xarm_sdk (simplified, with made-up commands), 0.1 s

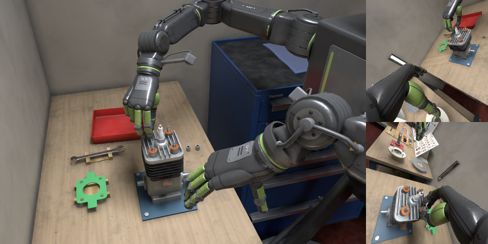R 492 -233 202, 6 8 -99, 60 79 10, 14, tips 18 33 124, 25 63 126, 6 61 125, -10 41 58, -22 40 53. L 453 112 275, 0 0 -100, -78 62 0, 96, tips 15 12 123, 21 -106 124, 4 -106 125, -13 -107 122, -28 -104 102. Base. Camera 667 438 706, -31 -76 -57, -93 38 0
right.set_servo_cartesian([492.4, -232.6, 201.8, 174.3, -0.3, 143.0])
right.set_gripper_position(123)
right.move_thumb(17.9, 33.3, 123.6)
right.move_index(25.2, 63.2, 125.6)
right.move_middle(5.8, 61.3, 124.8)
right.move_ring(-10.3, 41.0, 58.0)
right.move_little(-21.7, 40.1, 52.8)
left.set_servo_cartesian([453.2, 111.5, 275.0, 179.8, -0.1, -128.6])
left.set_gripper_position(850)
left.move_thumb(15.1, 12.0, 123.1)
left.move_index(21.1, -105.7, 124.2)
left.move_middle(4.0, -106.2, 125.3)
left.move_ring(-12.5, -106.9, 121.5)
left.move_little(-28.1, -104.4, 102.2)
base.move(0.0, 0.0, 0.0)

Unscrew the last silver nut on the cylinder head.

right.set_servo_cartesian([492.1, -232.0, 202.8, 176.3, -0.1, 126.8])
right.set_gripper_position(130)
right.move_thumb(16.1, 32.5, 124.5)
right.move_index(24.2, 63.2, 125.6)
right.move_middle(5.8, 61.2, 124.8)
right.move_ring(-10.3, 40.9, 59.8)
right.move_little(-21.7, 40.3, 55.5)
left.set_servo_cartesian([453.0, 111.3, 276.1, 179.9, 0.0, -128.6])
base.move(0.1, 0.1, 0.0)
